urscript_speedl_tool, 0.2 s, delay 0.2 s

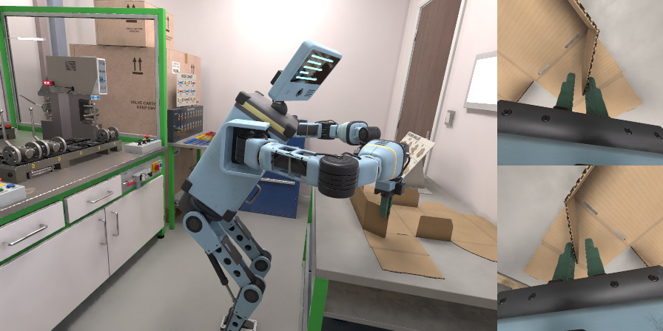R 488 389 921, 4 100 -1, 74 -2 68, 17. L 561 388 1301, 4 100 -1, -42 3 91, 17. Base. Camera 485, 2 26 96, 100 -6 0

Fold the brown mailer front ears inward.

speedl(in_tool([0.015, -0.035, -0.108, -0.01, 0.03, 0.68]), a=5) # right
rq_move(174) # right
speedl(in_tool([0.013, 0.038, -0.115, -0.04, 0.01, -0.64]), a=5) # left
rq_move(175) # left
set_base([0.000, 0.000, 0.00])
